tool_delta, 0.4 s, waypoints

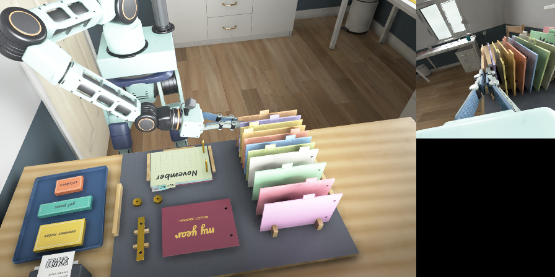R 63 617 658, 95 26 15, 15 0 -99, 4. Base. Camera 745, -3 72 69, 100 5 0

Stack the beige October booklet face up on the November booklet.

R520502493500500500496 B500500500
